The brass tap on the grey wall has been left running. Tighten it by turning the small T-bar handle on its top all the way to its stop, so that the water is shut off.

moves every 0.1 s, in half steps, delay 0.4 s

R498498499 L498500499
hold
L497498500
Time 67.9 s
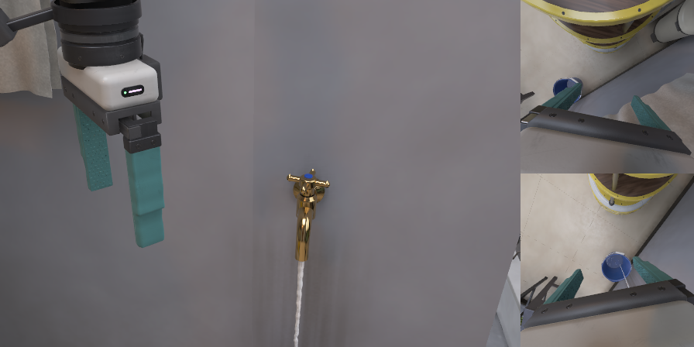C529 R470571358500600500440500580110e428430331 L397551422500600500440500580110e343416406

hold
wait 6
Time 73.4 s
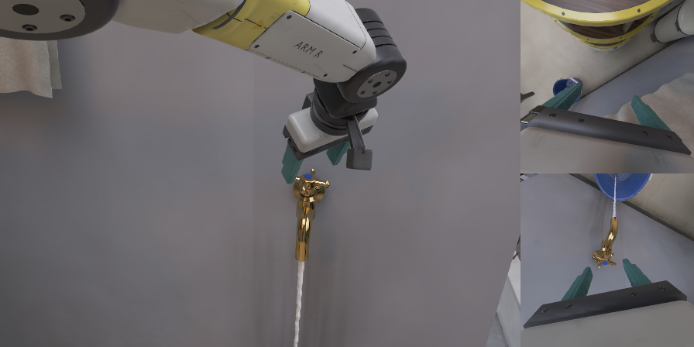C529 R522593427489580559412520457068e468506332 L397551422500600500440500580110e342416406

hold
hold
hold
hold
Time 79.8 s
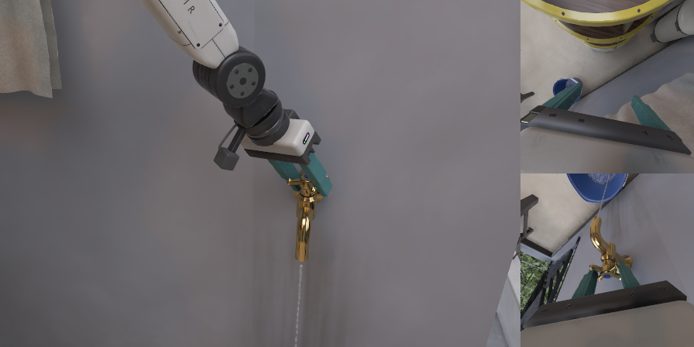C529 R525607435550581530428520566044e441486382 L397551423500600500440500580110e342416406

R500496500501514496500
hold
hold
hold
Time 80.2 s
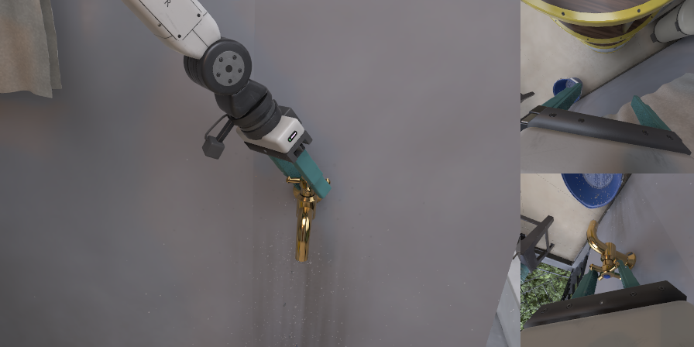C529 R525607435555581518445520581044e429491395 L397551423500600500440500580110e342416405

R498496499501506496500
R498496499501512496500
R498496499503512497500
hold
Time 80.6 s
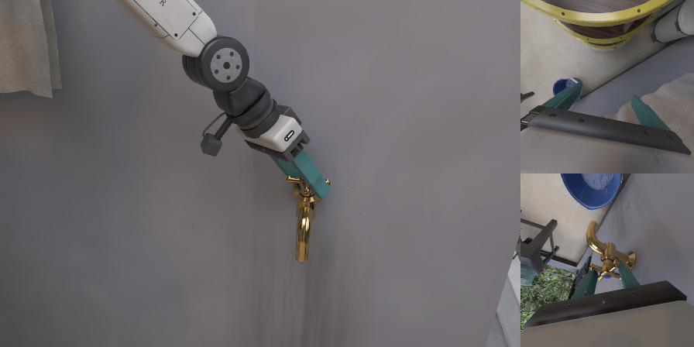C529 R525607435556581517446520582044e428492396 L397551423500600500440500580110e342416406

hold
R498496499503512500518
hold
hold
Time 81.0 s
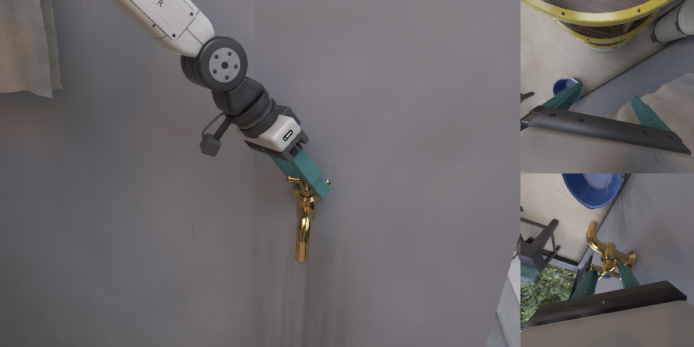C529 R525607435557581516448521582044e426493397 L397551423500600500440500580110e342416406

hold
R498498499
hold
R492492494
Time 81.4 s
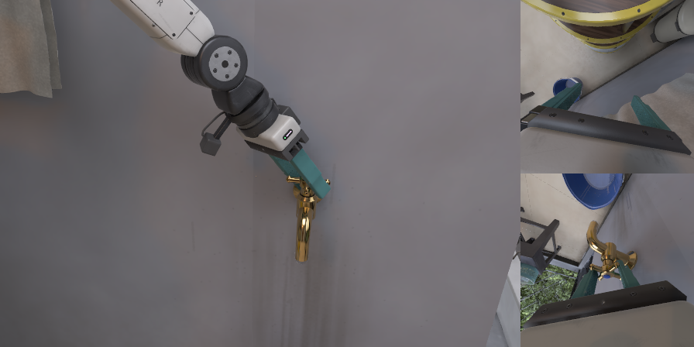C529 R525607435557581515449521584061e426493397 L397551423500600500440500580110e342416406

R481476492
R466456487
R453436481
R445426472
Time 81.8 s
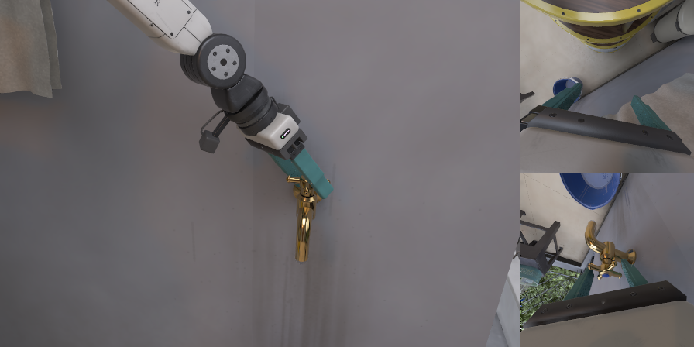C529 R525606435558581514452520585062e424493399 L397551423500600500440500580110e342416406

R442422464500500500500
R447432463
R458448470
R476468479
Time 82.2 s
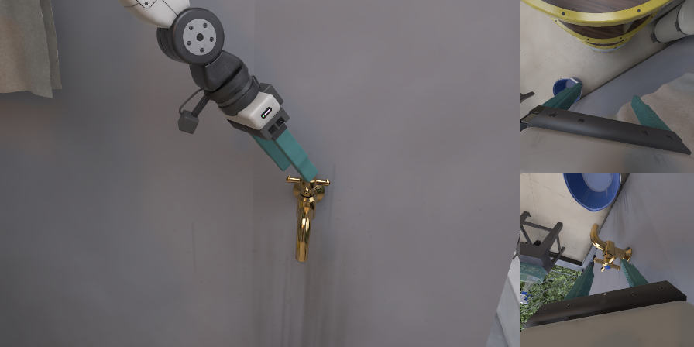C529 R515594431558580514452520585062e417477398 L397551423500600500440500580110e342416406

R489486491
hold
hold
hold
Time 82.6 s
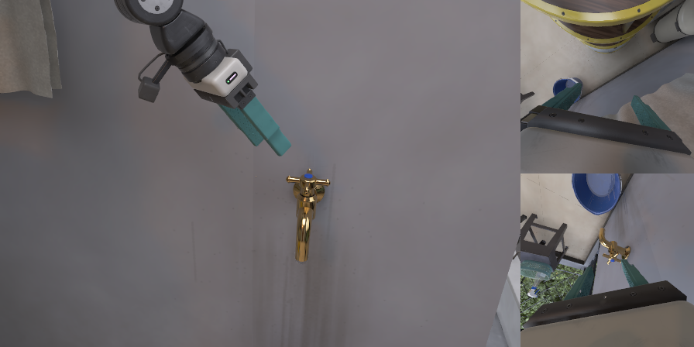C529 R506582425558580514452520585062e411462394 L397551423500600500440500580110e342416406

hold
R501498498
R503498497
hold
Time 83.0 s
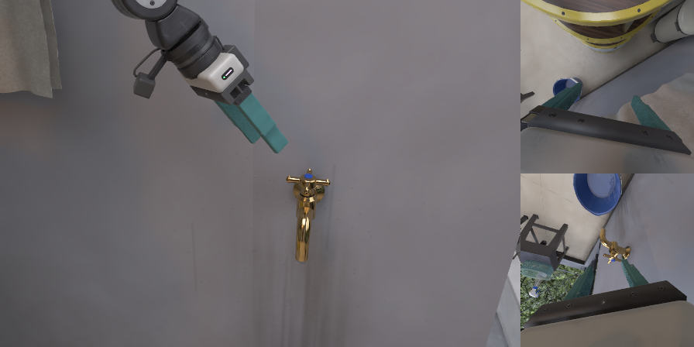C529 R506582424558580514452520585062e411462394 L397551423500600500440500580110e342416406

hold
hold
hold
hold
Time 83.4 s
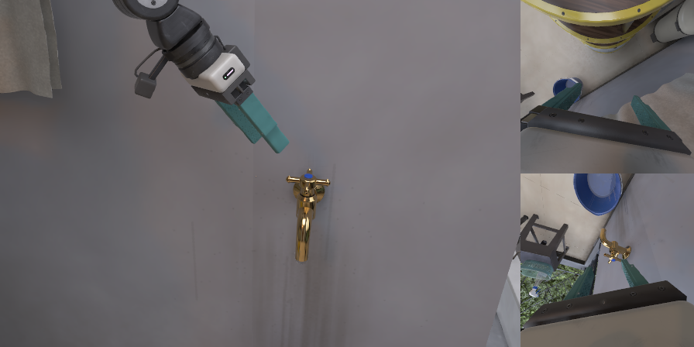C529 R506582424558580514452520585062e411462394 L397551423500600500440500580110e342416406

hold
hold
hold
hold
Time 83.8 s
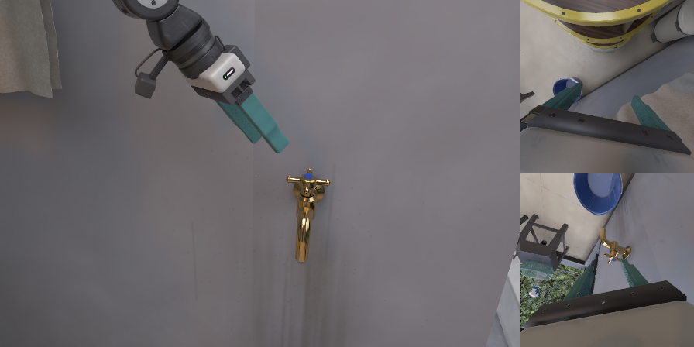C529 R506582424558580514452520585062e411462394 L397551423500600500440500580110e342416406

hold
hold
hold
hold
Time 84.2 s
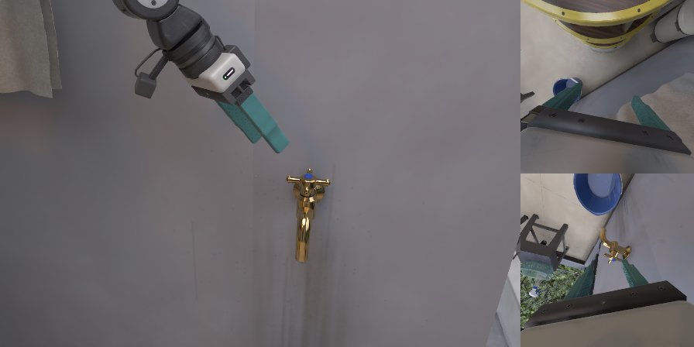C529 R506582424558580514452520585062e411462394 L397551423500600500440500580110e342416406

hold
hold
hold
hold
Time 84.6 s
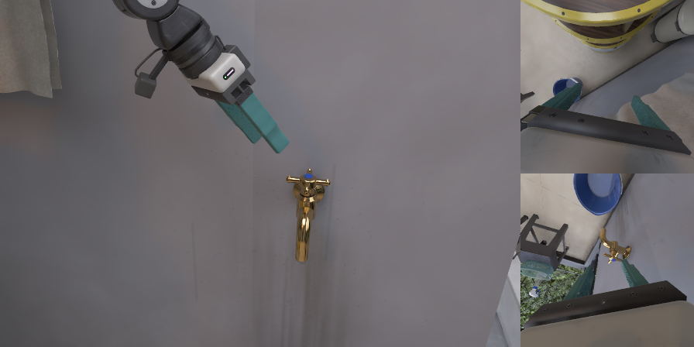C529 R506582424558580514452520585062e411462394 L397551423500600500440500580110e342416406

hold
hold
hold
hold
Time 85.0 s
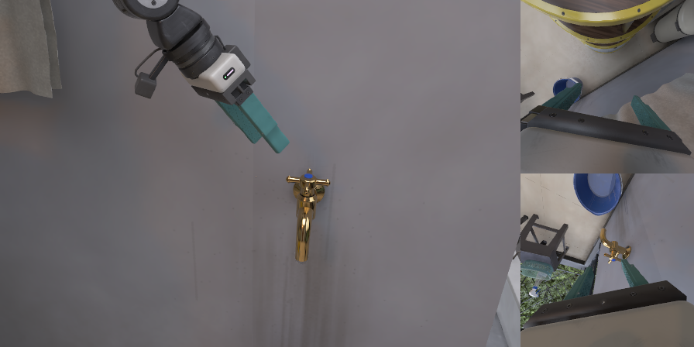C529 R506582424558580514452520585062e411462394 L397551423500600500440500580110e342416406

done
